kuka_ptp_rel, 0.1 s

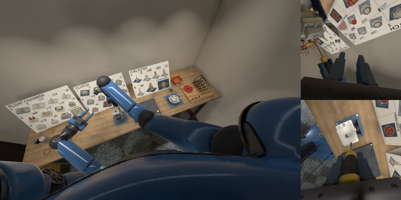R joints -40 43 68 0 -111 131, 527 157 274, -1 -1 -100, 100 -2 -1, 30. L joints 46 -5 109 71 -82 -108, 485 338 275, 82 -49 -28, 56 62 55, 28. Torso joints 842. Base. Camera 99 -14 914, 53 -11 -84, -21 -98 0

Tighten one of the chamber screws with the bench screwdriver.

R: PTP_REL {A1 -0.01, A2 -0.09, A3 0.13, A4 -0.10, A5 0.01, A6 -11.14}
R: GRIP(0.2)
L: PTP_REL {A1 -0.02, A2 0.04, A3 -0.06, A4 -0.01, A5 0.02, A6 -0.01}
